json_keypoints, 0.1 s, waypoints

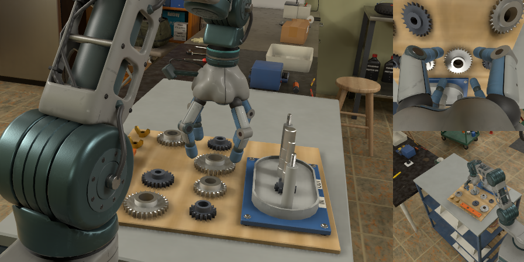R 617 -173 59, 0 0 -100, 68 -73 0, 93, tips 0 -56 157, 56 0 157, 0 56 157, -56 0 157. Base. Camera -221 -210 436, 92 8 -39, 11 -99 5
{"arm": {"points": [617.1, -172.6, 178.6, 578.5, -131.6, 58.6, 655.6, -213.8, 58.6], "thumb": [0.0, -55.8, 157.5], "index": [55.9, 0.0, 157.3], "middle": [0.0, 55.8, 157.3], "ring": [-56.0, 0.0, 157.3]}, "base": [0.0, 0.0, 0.000]}

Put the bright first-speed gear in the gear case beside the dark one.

{"arm": {"points": [617.1, -173.2, 177.2, 577.8, -132.7, 57.3, 655.4, -214.1, 57.1], "thumb": [0.0, -56.2, 157.5], "index": [55.7, 0.0, 157.4], "ring": [-56.3, 0.0, 157.3]}, "base": [0.1, 0.0, 0.000]}
